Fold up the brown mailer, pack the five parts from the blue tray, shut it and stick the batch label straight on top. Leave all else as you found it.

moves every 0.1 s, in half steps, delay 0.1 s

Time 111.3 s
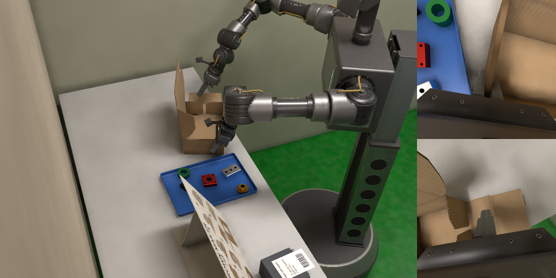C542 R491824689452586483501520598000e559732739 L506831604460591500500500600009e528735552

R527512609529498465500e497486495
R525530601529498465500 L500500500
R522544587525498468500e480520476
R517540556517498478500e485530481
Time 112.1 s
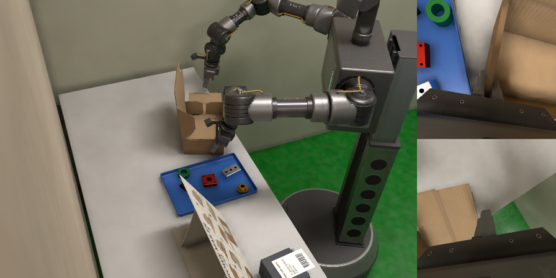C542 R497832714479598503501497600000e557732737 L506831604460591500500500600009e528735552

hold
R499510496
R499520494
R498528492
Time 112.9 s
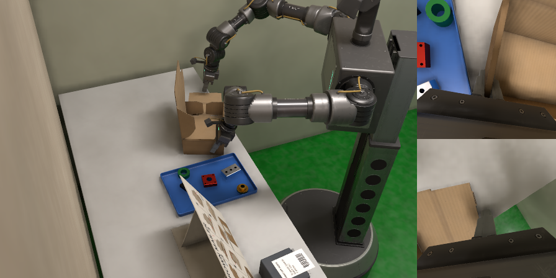C542 R496837712479598504501496600000e556735734 L506831604460591500500500600009e528735552

R499500478
R500492484
R500482490
R500468490496498501500
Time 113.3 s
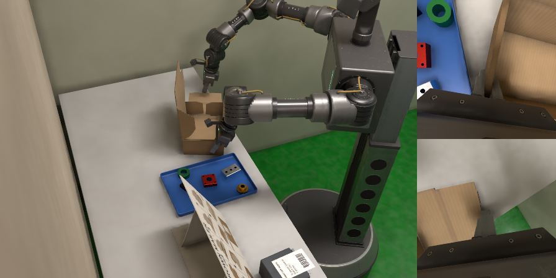C542 R496836709479598504501496600000e555735733 L506831603459591500500500600009e528735552

R499458486494498499500
R501450475490498500500
R499446467485498499500
R500450457482496500500
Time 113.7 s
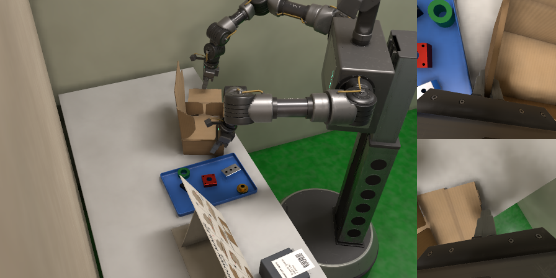C542 R496828707479598501500499600000e556731734 L506831603459591499500501600009e528735552

R500456457479494499500
R501474487480496501500
R499494525484496500500
R500524547484496500500
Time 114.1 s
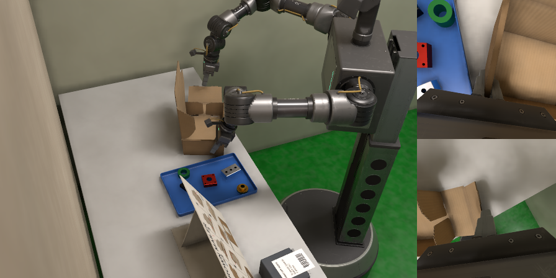C542 R496821703479597489498510599000e558728737 L506831603459591500500500600009e528735552

R500548545482496500500
R501568531482498500500
R499568515484498502500
R500546492484496502500
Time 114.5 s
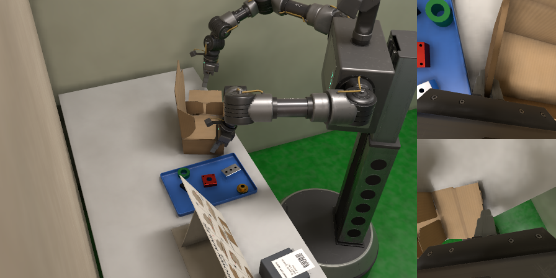C542 R496831710480596478495522598000e562734743 L506831604459591500500500600009e528735552

R501514475482496500500
R498488466473494500500
R500474463465492500500
R500456455461492501500
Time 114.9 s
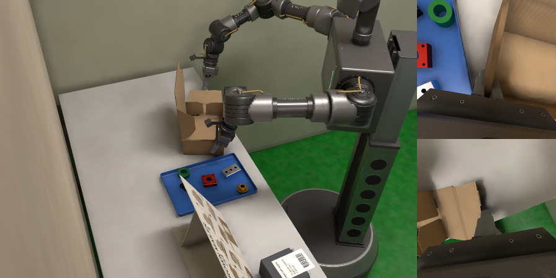C542 R496833707481592465493534594000e563740744 L506831603459591499500501600009e528735552

R500440447465492500500
R500432438478494501500e502474508
R499430441490496500500e496466501
R500432438502500500500e492458492
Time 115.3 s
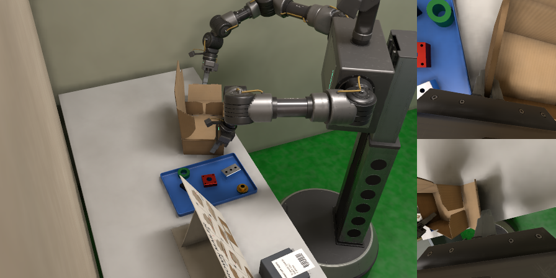C542 R496822698482583448489551585000e566739747 L506831603459591500500500600009e528735552

R502438436510502500500
R501444430520504499500
R502454426531506499500
R501464424539506499500
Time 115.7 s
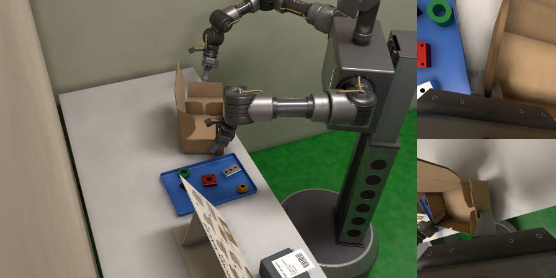C542 R496811686481587455491544589000e563731745 L506831603459591500500500600009e528735552

R501472422543508500500
R500484426543508500500
R501492434541508499500
R501498459529506500500
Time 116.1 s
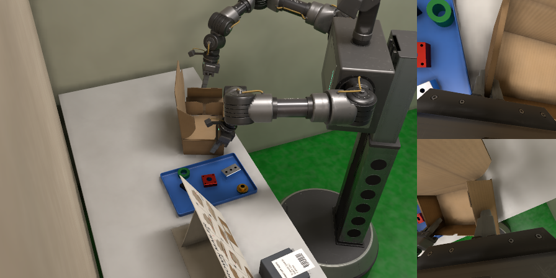C542 R496806672479596480495520598000e554721729 L506831603459591500500500600009e528735552

hold
R500500500
hold
hold
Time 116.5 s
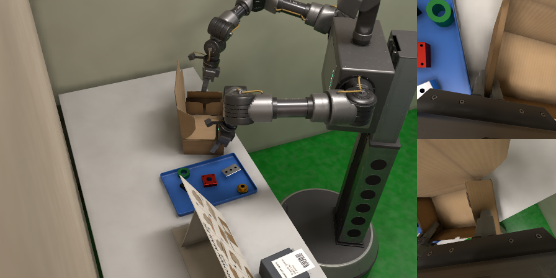C542 R496806668479597489498511599000e549718719 L506831604459591500500500600009e528735552

R495508497506502509540
R492516494512504518540
R490520494516506525540
R491522496514506526540
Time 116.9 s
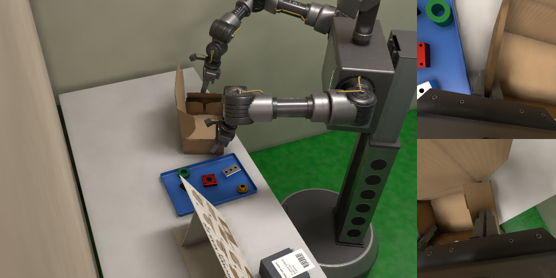C542 R495807668472596494498506600010e549718718 L506831604459591500500500600009e528735552

R493526497510504518540
R495532497506502509540e492514483
R495540495502500502539
R492546492
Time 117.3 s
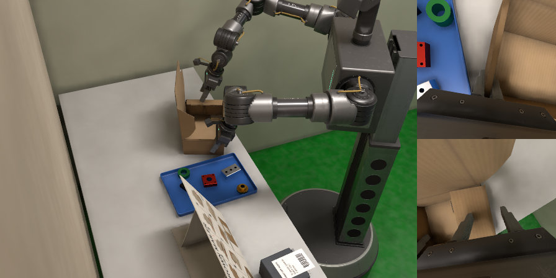C542 R494812667463593500500500600068e548721715 L506831604459591500500500600009e528735552

R490554484
R487558480500500500465
R492566483
R496566491500500502460
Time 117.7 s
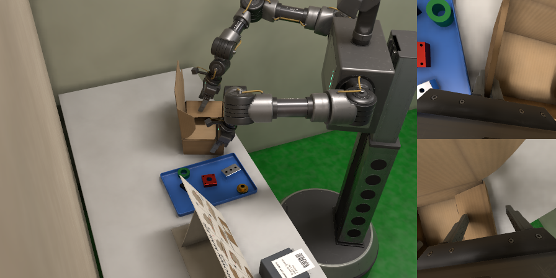C542 R492822664463593499500501600075e546727711 L506831603459591500499500600009e528735552

R500554498502500502464
R501538504
R501526504
R501524504500500500500
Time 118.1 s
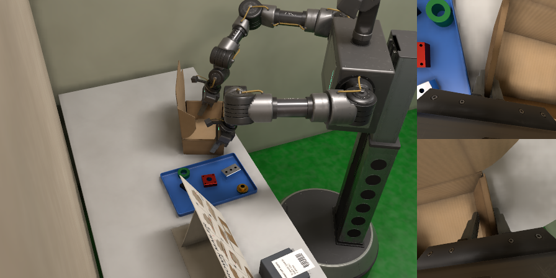C542 R492831663463593500500500600033e545734709 L506831604459591500500500600009e528735552

R500516510
R500506516
R500500516
hold
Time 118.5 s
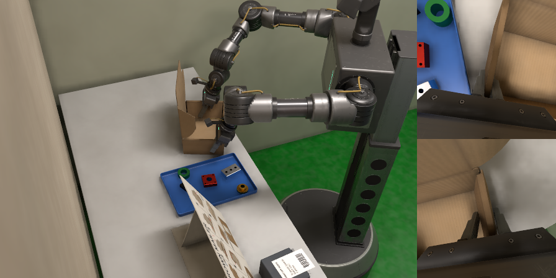C542 R492833665463593499500501600033e545737710 L506831604460591500500500600009e528735553

hold
R499500506502502500467
hold
hold
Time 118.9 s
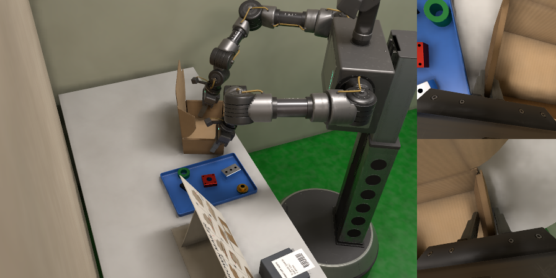C542 R493833665463593499500501600029e545737711 L506831604460591500500500600009e528735553

hold
hold
hold
R498508502508500500497
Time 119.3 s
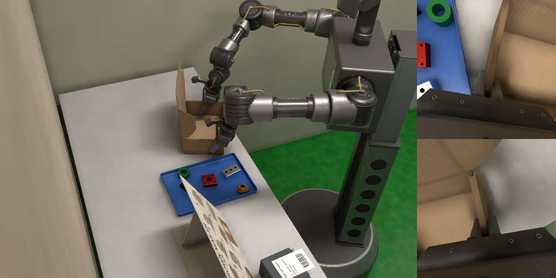C542 R492833666463593500501500600009e546736711 L507831603459591500500500600009e528735552

R499514506515500501500
R498522509515500501500
R500532508511500502509
R500542508
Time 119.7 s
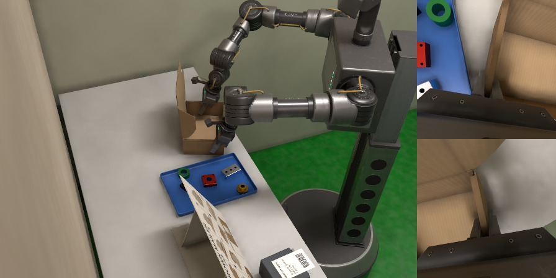C542 R492833666463593503500497600011e545736710 L507831603459591500500500600009e528735552

R499542506506502501509
R499542506
R495536505506502507509
R495536505
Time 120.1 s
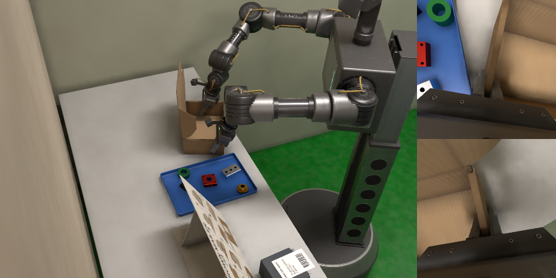C542 R493835667466594504499495600012e545737707 L507831603459591500500500600009e528735553

hold
hold
R493534506509502510514
R493534506512502509500
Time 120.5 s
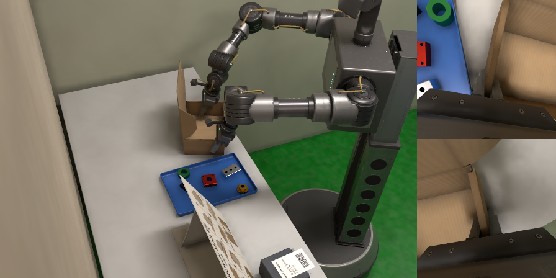C542 R493835667467594505499495600019e544738707 L507831603459591500500500600009e528735553

hold
hold
hold
R500500498e500494500
R507468496e500468508
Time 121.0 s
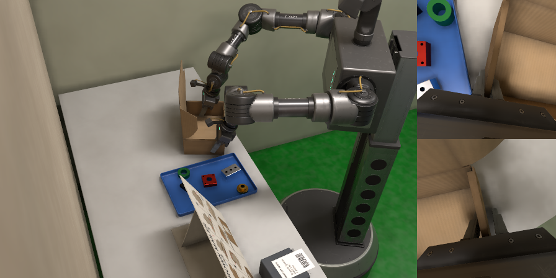C542 R493835667468594509499491600026e544738704 L507831603459591500499500600009e528735553

R515436494
R521414495
R524406497
R521412501497500503474
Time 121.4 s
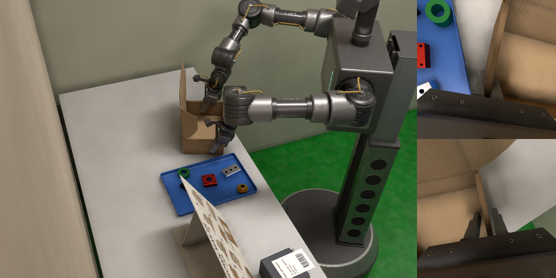C542 R496826666464593509500490599026e544730706 L506831603460591500500500600009e528735552

R505426521479492499500
R489440543458486497500
R474450559442482497500
R464452557436480498500
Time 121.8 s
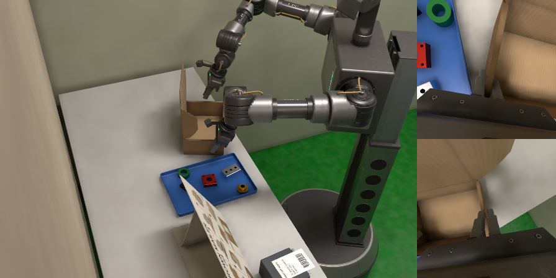C542 R497811669464593497496501600002e550721720 L506831603460591500500500600009e528735552

R449458548436478498500e562530603
R437462537438478500500
R427464531438478500500
R427468529438478500500
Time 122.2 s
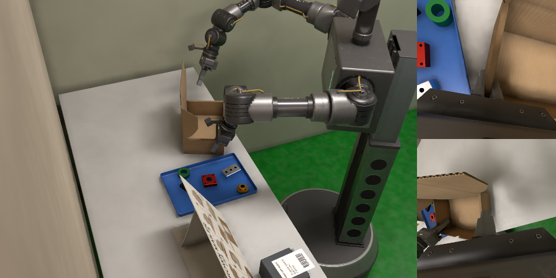C542 R489803679469584457484540590000e561726741 L507831604460591500500500600009e528735552

R429470529440480499500
R432476526444482498500
R451480509459486499500
R476490483
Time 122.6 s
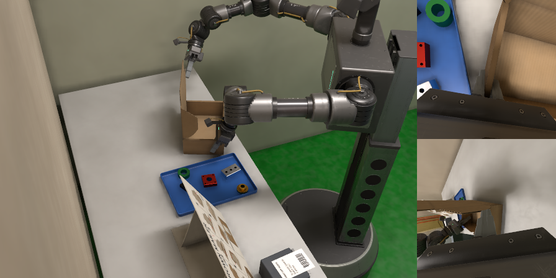C542 R476798684478562424474571566000e557736736 L506831604459591500500500600009e528735552

R509496469492498502500
R543498472
R566498473
R577498458
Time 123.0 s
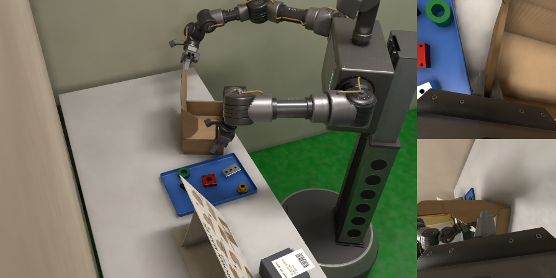C542 R475796681480554418472577557000e556740735 L506831603459591500500500600009e528735552

R564502428e530504540
R539504401
R497508388
R454514396
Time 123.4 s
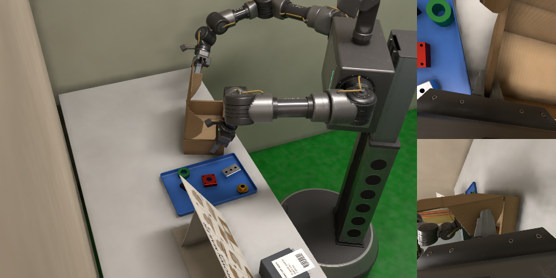C542 R487796670480554418472577558000e563740744 L506831603459591500499499600009e528735552

R460512443
R508504498
R541494552
R540486585
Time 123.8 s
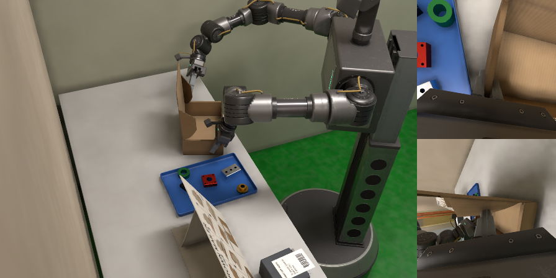C542 R483798657481554418472577557000e557742736 L506831603459591500499500600009e528735553

R522488577500500500500
hold
R500502510
hold
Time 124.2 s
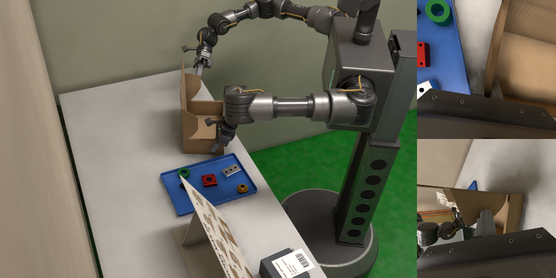C542 R488796671480554418472577557000e564740745 L507831604459591500500500600009e528735552

hold
hold
hold
hold
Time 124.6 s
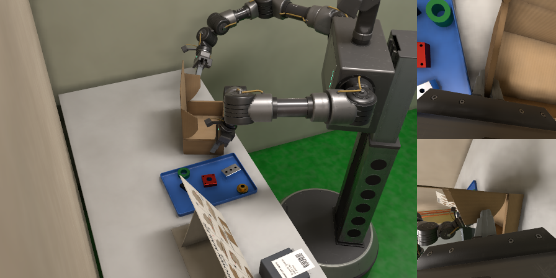C542 R488796670480554418472577557000e564740745 L506831604460591500500500600009e528735552

R500498500
hold
hold
hold
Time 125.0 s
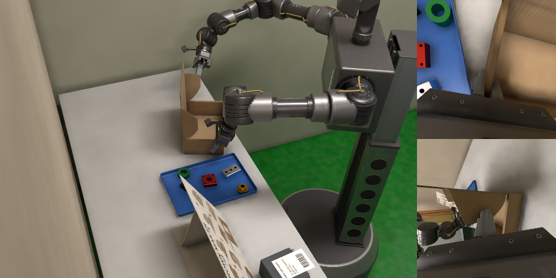C542 R488796671480554418472577557000e564740745 L506831604460591500500500600009e528735552

R500500502499502496540 L500500500500500500531
R501500512499508480540
R499500525499516459540 L502492500500500500540
R496498530498522445540 L514454499500500500540
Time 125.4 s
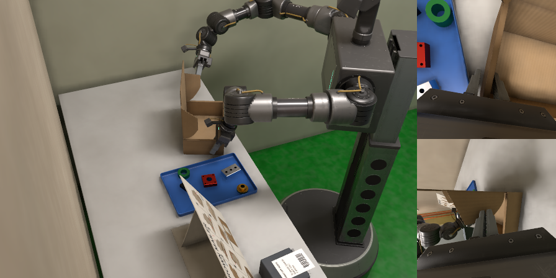C542 R488796672482555418480579558010e564740745 L506831604460591500500500600033e528735552

R494496526497524441528 L526414496500500500540
R489492517499524441500 L539400483500494500527e507398503
R487490507499522441500 L547414465500486500500e511398502
R481488498499522441500 L548446448500470498500e513410513
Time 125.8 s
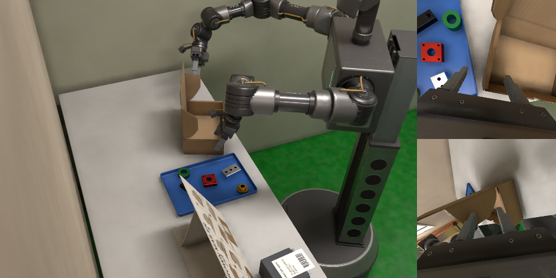C542 R487796677491559420520580557045e559738739 L512817602459591500498500600082e528725552

R475488491499522441500 L544474439499454496500e509444514
R472488486499522443500 L541498429499444496500e507464513
R470486486497524441500 L544506422501442496500e508470508
R470484484497524443500 L546512416501444496500e505480497
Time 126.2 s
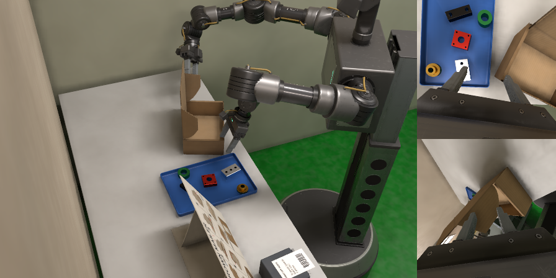C542 R482793675502559419557566550045e549734722 L520813590462592489470499595082e530712553

R472482486498522447500e473542401 L545510420499446496500e501490487
R483488489500512463500e489540443 L531508446499464496500e501502487
Re496524480
L503500497
